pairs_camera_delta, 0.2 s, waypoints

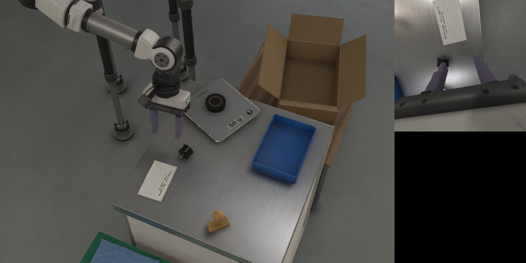R -80 -2 1346, -4 81 58, -93 -24 27, 55. Camera 1885, -4 -59 -80

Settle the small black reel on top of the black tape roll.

position x=+29 y=+10 z=+3 rotation rx=-0.7 ry=+8.1 rz=+5.0
